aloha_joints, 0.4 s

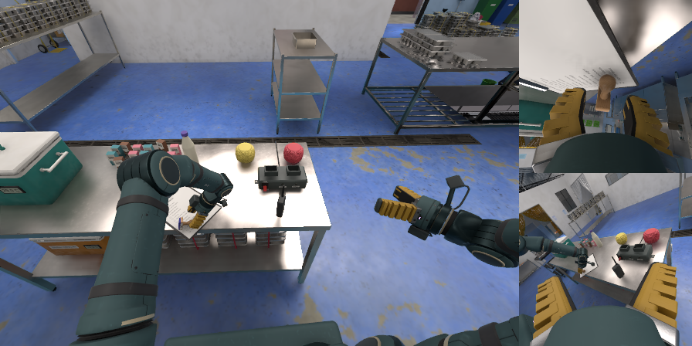R joints 56 6 1 135 77 70 45, 394 -349 357, 78 59 -21, 52 -79 -32, 87. L joints -3 71 0 80 115 -72 -25, 581 214 53, -15 65 -74, -97 -23 0, 52. Torso joints 115. Camera 91 -7 774, 70 -6 -71, -9 -100 0
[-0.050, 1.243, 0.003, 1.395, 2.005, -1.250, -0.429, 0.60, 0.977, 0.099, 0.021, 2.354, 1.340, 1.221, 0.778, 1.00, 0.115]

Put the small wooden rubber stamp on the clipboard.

[-0.016, 1.291, -0.017, 1.373, 1.976, -1.209, -0.419, 0.14, 0.978, 0.099, 0.021, 2.353, 1.339, 1.222, 0.778, 1.00, 0.115]
